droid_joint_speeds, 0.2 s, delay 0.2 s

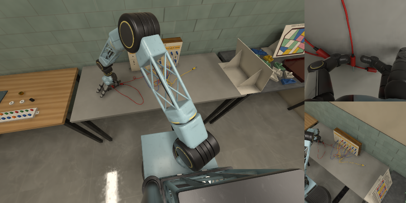R joints -25 49 15 88 -12 40 -79, 679 455 4, 2 9 -100, -54 84 7, 26, tips 0 -26 157, 30 123 158, 0 24 160, -30 125 157. Torso joints 495. Base. Camera 8 193 781, 52 -8 -85, -14 -99 0

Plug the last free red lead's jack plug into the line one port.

[0.00, -0.03, 0.02, 0.05, -0.04, -0.01, -0.06, 0.87, 0.000, 0.019, 0.002, 0.000, 0.000, 0.000, 0.000, -0.024, -0.001, 0.000, 0.000, 0.000, 0.000, 0.000, 0.000, 0.00]
